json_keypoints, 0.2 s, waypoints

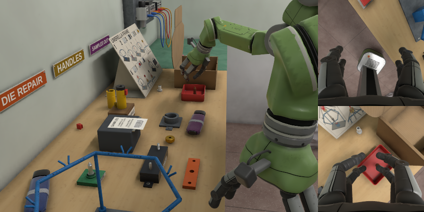R 257 -623 108, 22 -49 -84, -91 -41 1, 24, tips 19 -20 147, 18 20 146, -18 20 147, -18 -20 147. L 437 296 179, 9 -3 -100, 44 -89 7, 126, tips 18 74 147, 18 -74 147, -18 -74 147, -18 74 147. Base. Camera 647 602 522, -18 -90 -40, -98 21 -3
{"right": {"points": [231.4, -563.9, 208.7, 277.5, -613.9, 107.4, 237.1, -632.0, 107.7], "thumb": [18.7, -20.5, 146.8], "index": [18.4, 19.7, 146.5], "middle": [-18.4, 20.2, 146.7], "ring": [-18.4, -20.3, 146.9]}, "left": {"points": [425.5, 299.6, 298.2, 469.2, 230.8, 183.7, 404.3, 361.3, 173.8], "thumb": [18.4, 74.0, 146.6], "index": [18.4, -74.1, 146.5], "middle": [-18.4, -74.1, 146.5], "ring": [-18.4, 74.1, 146.5]}, "base": [0.0, 0.0, 0.000]}

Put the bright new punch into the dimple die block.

{"right": {"points": [272.7, -537.0, 225.3, 322.9, -577.8, 121.7, 284.3, -600.7, 121.8], "thumb": [18.7, -20.7, 146.8], "index": [18.4, 19.4, 145.8], "middle": [-18.4, 20.6, 146.8], "ring": [-18.4, -20.9, 147.0]}, "left": {"points": [425.5, 299.8, 298.1, 469.3, 230.9, 183.7, 404.4, 361.4, 173.6]}}
